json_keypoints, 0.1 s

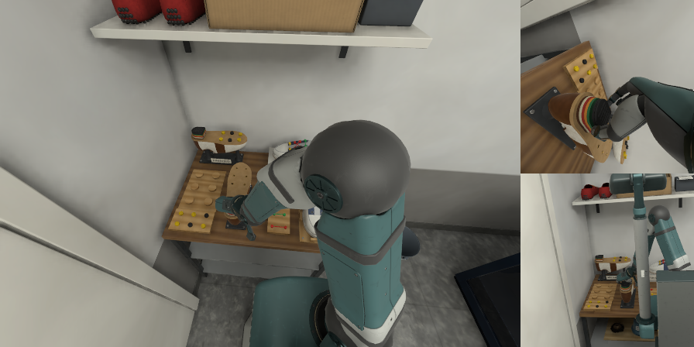R 399 318 169, 61 -7 -79, 8 100 -2, 31, tips 15 16 124, 15 79 125, 6 45 63. Base. Head 5 50. Camera 17 180 813, 64 6 -77, 9 -100 0
{"arm": {"points": [325.8, 326.6, 263.8, 396.8, 293.2, 169.5, 401.1, 343.5, 168.4], "thumb": [15.4, 16.1, 124.0], "index": [15.0, 78.7, 125.0], "middle": [6.4, 44.6, 62.8]}, "base": [0.0, 0.0, 0.000], "head": [0.088, 0.874]}

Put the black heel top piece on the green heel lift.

{"arm": {"points": [325.6, 326.2, 262.2, 397.3, 300.7, 167.8, 400.2, 336.0, 167.1], "thumb": [16.3, 29.3, 122.1], "index": [16.2, 65.9, 123.2], "middle": [6.4, 44.7, 62.8]}, "head": [0.089, 0.874]}
